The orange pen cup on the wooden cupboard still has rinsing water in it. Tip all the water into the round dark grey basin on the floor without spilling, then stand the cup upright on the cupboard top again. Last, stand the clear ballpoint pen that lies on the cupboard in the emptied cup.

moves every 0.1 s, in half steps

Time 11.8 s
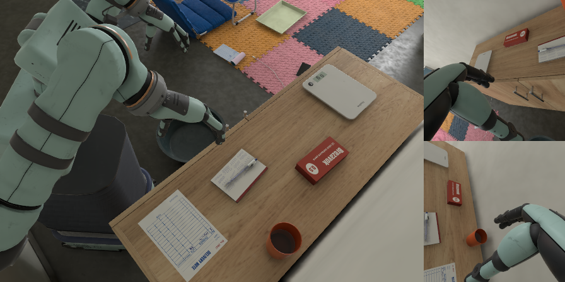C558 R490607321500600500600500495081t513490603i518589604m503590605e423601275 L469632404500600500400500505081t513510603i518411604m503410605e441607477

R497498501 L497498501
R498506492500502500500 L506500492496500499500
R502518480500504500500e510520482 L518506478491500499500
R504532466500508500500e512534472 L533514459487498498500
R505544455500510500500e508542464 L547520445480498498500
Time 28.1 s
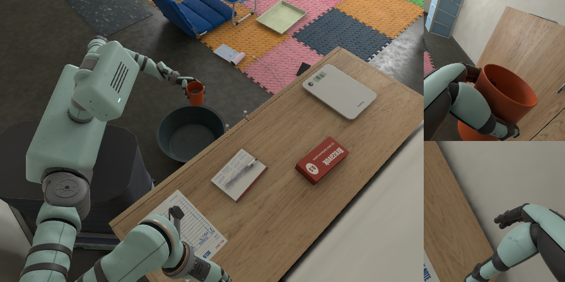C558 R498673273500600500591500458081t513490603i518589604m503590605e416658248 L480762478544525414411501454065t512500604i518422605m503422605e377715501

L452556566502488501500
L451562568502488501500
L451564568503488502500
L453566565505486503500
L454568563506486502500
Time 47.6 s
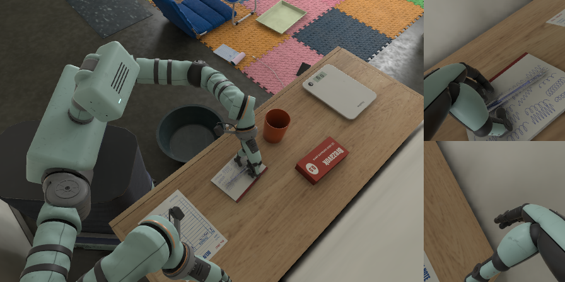C558 R498673273500600500591500458081t513490603i518589604m503590605e416658248 L524705350477595480433500575016t514481591i514440591m505463562e487689438

hold
hold
hold
L498500503
L498502503
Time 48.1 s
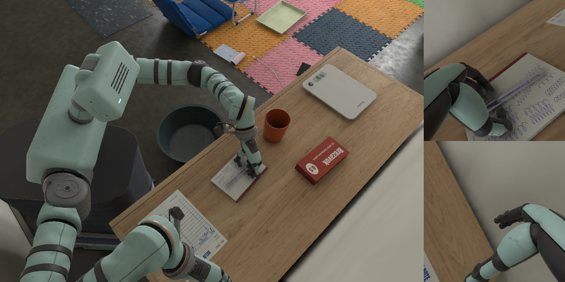C558 R498673273500600500591500458081t513490603i518589604m503590605e416658248 L524705351477595480433500575016t514481591i514440591m505463562e487689438

L498502503
L497500501
L497500501
L499502502t501495500i501505500
hold
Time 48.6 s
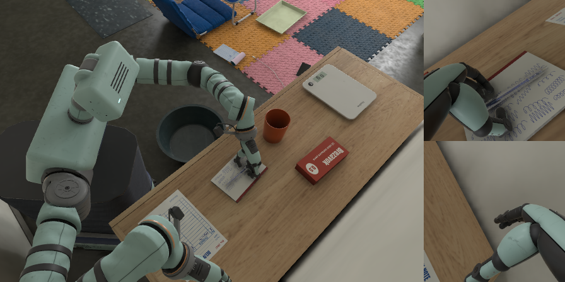C558 R497673273500600500591500458081t513490603i518589604m503590605e416658248 L524705351477595480433500575015t514480590i514441591m505463562e487690438

hold
Li500504500
L497502501i500504501
Lt499498501i500504501
Lt499497501i500504501
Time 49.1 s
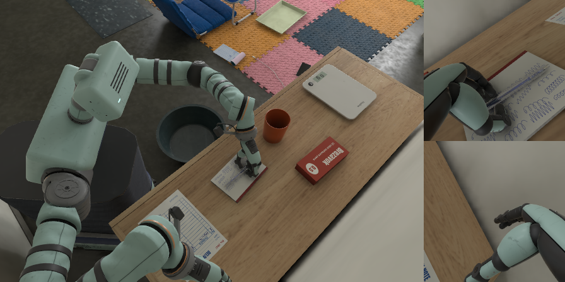C558 R498673273500600500591500458081t513490603i518589604m503590605e416658248 L524706351477595480433500575008t515476590i515448591m505463562e487690438

Li501505500
Lt500497500i501505500
L499502502t500497500i501505500
Lt500501500i500501500
Lt500498499i500503498m500500499
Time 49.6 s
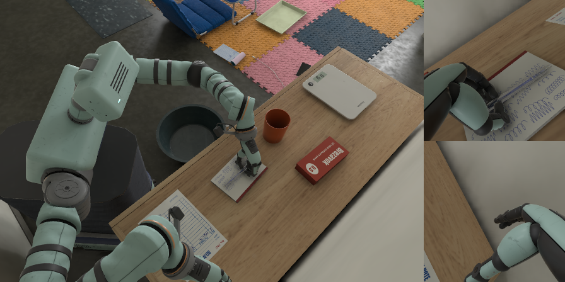C558 R498673273500600500591500458081t513490603i518589604m503590605e416658248 L524705351477595480433500575003t515473590i516453592m505463562e487690438

Lt500495497i501505496m500500497
Lt500493497i501506496
Li501506497m500500497
Lt500493498m500500497
Li501506498
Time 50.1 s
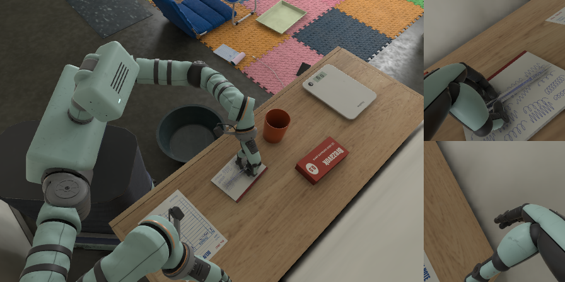C558 R498673273500600500591500458081t513490603i518589604m503590605e416658248 L524706351477595480433500575002t515473589i516454590m505463559e487690438

Lt500495499i500504499m500500497
Lt500497500i500503500
L499492502
L501484503
L501470506m500500501
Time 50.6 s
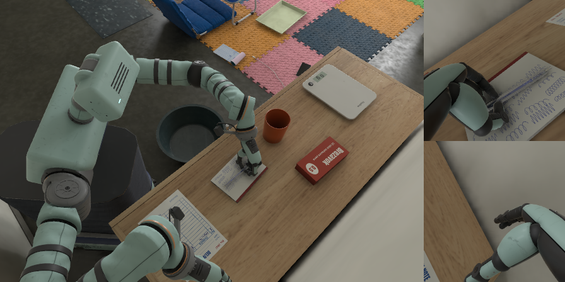C558 R498673273500600500591500458081t513490603i518589604m503590605e416658248 L524705351477595480433500575002t515473590i515453592m505463555e487689438

L502456508
L504450512505500493500t500498499
L507450515511498488500m500499499
L510450517517498483500
L514448522522498479500i501503498
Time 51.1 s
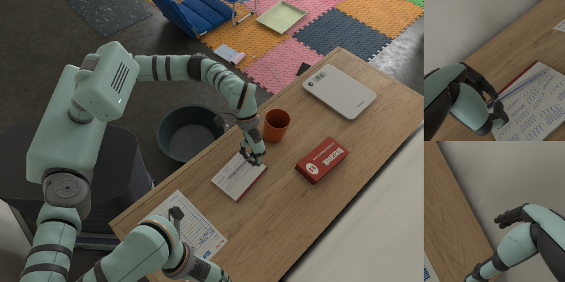C558 R498673273500600500591500458081t513490603i518589604m503590605e416658248 L527692354485598487433500574001t515472590i515453592m505463555e487679437

L518446530524498475500t500497500i501505498
L522444535526498472500
L528444541528498470500
L531446546529496472500t501497499
L533448547530496470500
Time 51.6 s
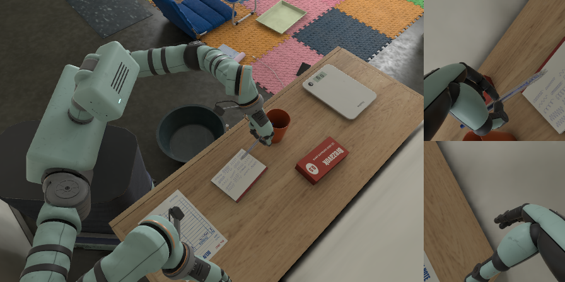C558 R498673273500600500591500458081t513490603i518589604m503590605e416658248 L535678364510599512431499572000t515472591i516455592m505462555e486666436

L533450547529498469500t501495498i501504498
L534450550528498470500t500494497i501505497m500500499
L535452551529496472500t500495498m500500498
L535452551530496470500t500496498m500500499
L536454549529498469500t500495498
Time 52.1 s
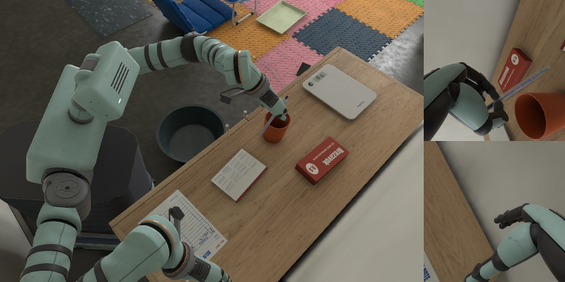C558 R498673273500600500591500458081t513490603i518589604m503590605e416658248 L547665378536585538428499570000t515471590i516455592m505462554e484658437

L531458546526498472500i501506497m500500499
L528468541524498475500t501493497i501506496
L522480532519498479500t501494498i501506497
L515494525515498486500t500496499i500504498
L509502516508500491500m500500501
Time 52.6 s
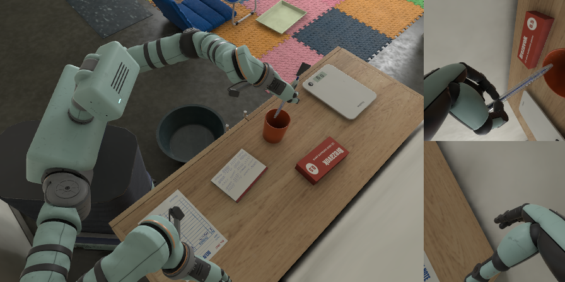C558 R498673273500600500591500458081t513490603i518589604m503590605e416658248 L555658388551566555427500569000t515471591i516455592m505462553e484657439

L502502508503500495500
Lt501496498
hold
hold
L497514501
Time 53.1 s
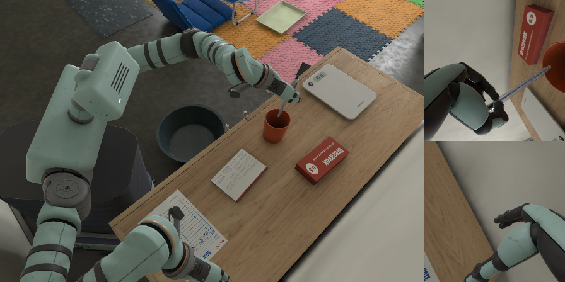C558 R498673273500600500591500458081t513490603i518589604m503590605e416658248 L555658389553564556427500569000t515471591i516455592m505463554e484657440

L496532499
L494544498
L493550495
L492548497
L494546498499500502500
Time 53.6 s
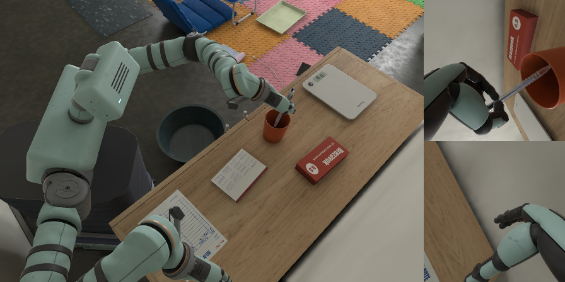C558 R498673273500600500591500458081t513490603i518589604m503590605e416658248 L554671388553564556427500569000t515471591i516455592m505463554e485664443

L496540499m500500501
L496534499
L496528502
L496520502
L496516502
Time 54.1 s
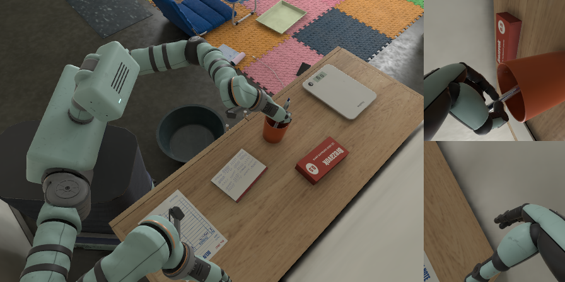C558 R498673273500600500591500458081t513490603i518589604m503590605e416658248 L554680387552565556427500569000t515471591i516455592m505463554e486669445

L496512502
L499506502
hold
hold
hold
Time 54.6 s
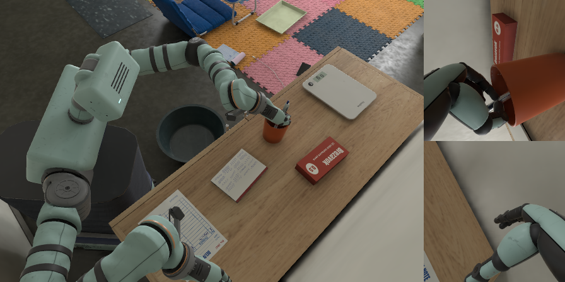C558 R498673273500600500591500458081t513490603i518589604m503590605e416658248 L554682387552565556427500568000t515471591i516455592m505463554e486670445

Lt500498499i500502499
Lt500500501i500501500
Lt500501500i500499500
Lt500502500i500498500
Lt500503499i500497499
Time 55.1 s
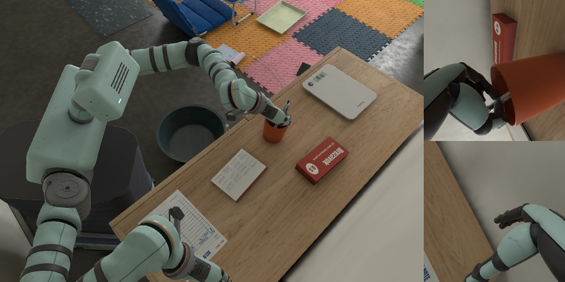C558 R498673273500600500591500458081t513490603i518589604m503590605e416658248 L554682387552565556427500569002t515472591i516454593m505463554e486670445

Lt500503500i499497500
Lt500507500i499490499m500501503
Lt500505500m500500505
Lt499502500m500501506
Li500498500m500500505
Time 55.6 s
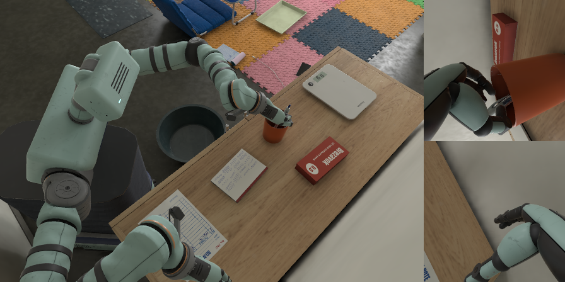C558 R498673273500600500591500458081t513490603i518589604m503590605e416658248 L554682387552565556427500569012t515478591i515444591m505463559e486670445

L494492501
L492486497
L487478491
L483470486
L478464480t500506500i499495500e498478482
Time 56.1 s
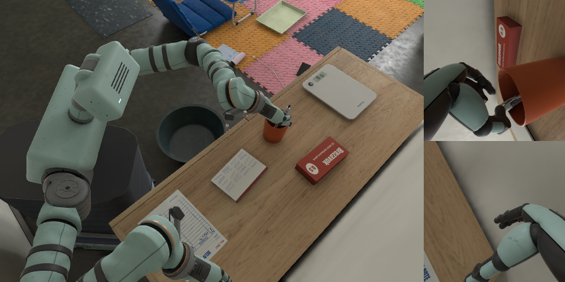C558 R498673273500600500591500458081t513490603i518589604m503590605e416658248 L552679385552565556427500569012t514478591i515444591m505463562e486668443

L473458476t499511500i498489500
L469452471t499514503i498485503
L465450466t499511502
L464452468
L468458473i500498500
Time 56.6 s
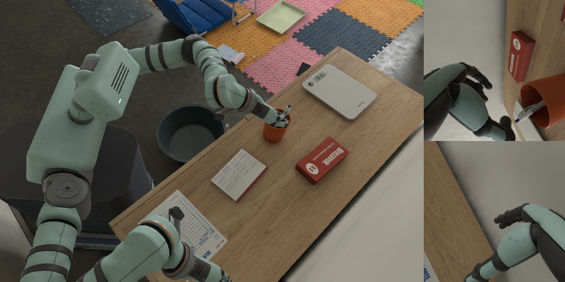C558 R498673273500600500591500458081t513490603i518589604m503590605e416658248 L544667377552565556427500568034t513492593i512428594m505463562e485660436

L473466476
L479472481
L485480487
hold
hold
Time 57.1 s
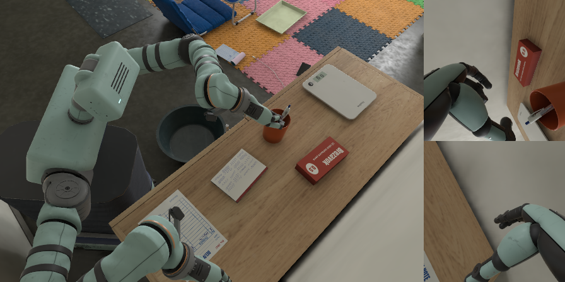C558 R498673273500600500591500458081t513490603i518589604m503590605e416658248 L540661372552565556427500568035t513493593i513428594m505463562e483656431

L498496503
hold
hold
hold
hold
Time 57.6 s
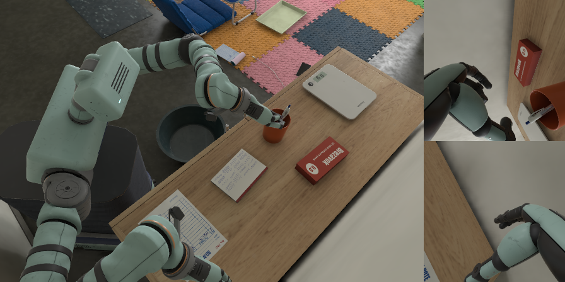C558 R498673273500600500591500458081t513490603i518589604m503590605e416658248 L540661372552565556427500568035t513493593i513428594m505463562e483656431

hold
hold
hold
hold
hold
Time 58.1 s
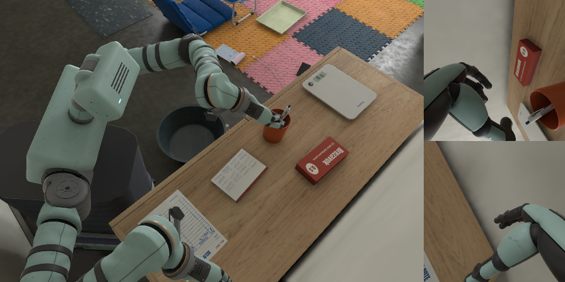C558 R498673273500600500591500458081t513490603i518589604m503590605e416658248 L540661372552565556427500569035t513493593i513428594m505463562e483656431

hold
hold
hold
hold
hold
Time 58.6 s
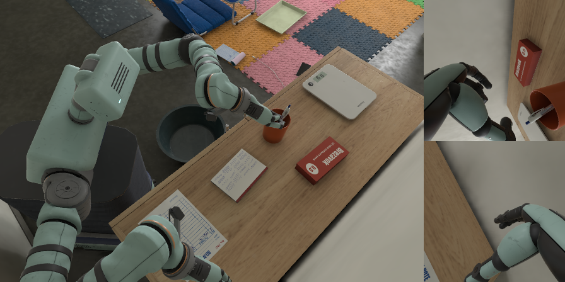C558 R498673273500600500591500458081t513490603i518589604m503590605e416658248 L540661372552565556427500569035t513493593i513428594m505463562e483656431

done
